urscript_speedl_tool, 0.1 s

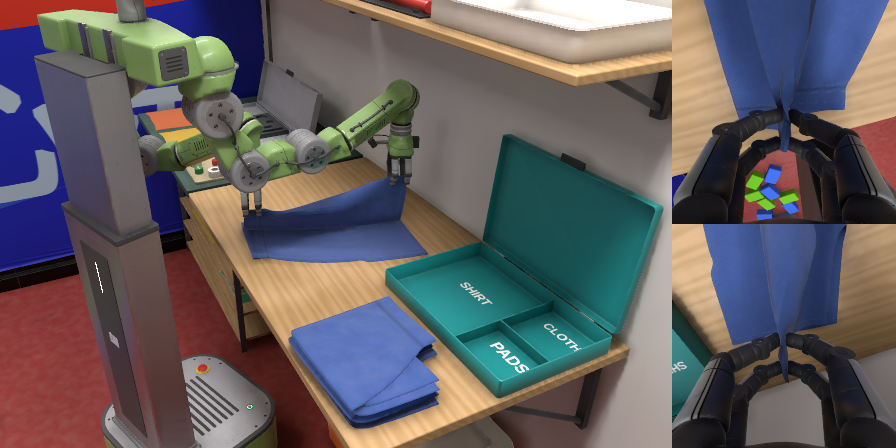R 170 748 1599, -1 100 2, -10 -2 99, 0, tips 18 -8 143, 18 7 142, -18 7 143, -18 -7 143. L -251 824 1562, 0 100 1, 10 1 -99, 2, tips 18 10 144, 18 -8 143, -18 -9 143, -18 9 143. Base. Camera 920, -1 48 87, 100 1 0

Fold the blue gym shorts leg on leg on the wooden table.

speedl(in_tool([-0.019, -0.045, 0.045, -0.09, 0.02, -0.05]), a=5) # right
rq_move(255) # right
set_thumb([0.000, 0.000, 0.000]) # right
set_index([0.000, 0.000, 0.000]) # right
set_middle([0.000, 0.000, 0.000]) # right
set_ring([0.000, 0.000, 0.000]) # right
speedl(in_tool([0.001, 0.017, 0.025, 0.08, -0.01, -0.06]), a=5) # left
rq_move(255) # left
set_thumb([0.000, 0.000, 0.000]) # left
set_index([0.000, 0.000, 0.000]) # left
set_middle([0.000, 0.000, 0.000]) # left
set_ring([0.000, 0.000, 0.000]) # left
set_base([0.000, 0.000, 0.00])
